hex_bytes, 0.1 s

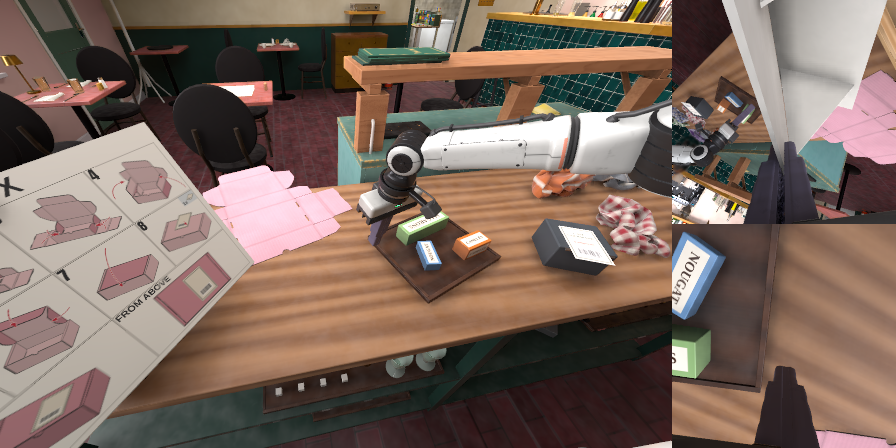R 97 450 441, -10 98 17, -87 0 -50, 0. L -385 167 211, 64 61 47, -77 50 40, 2. Base. Head -12 42. Camera 516, 0 67 74, 100 0 0

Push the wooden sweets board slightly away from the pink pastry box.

81E7E88A8800800800FFF8638A371D77879675BFFF800800800800800
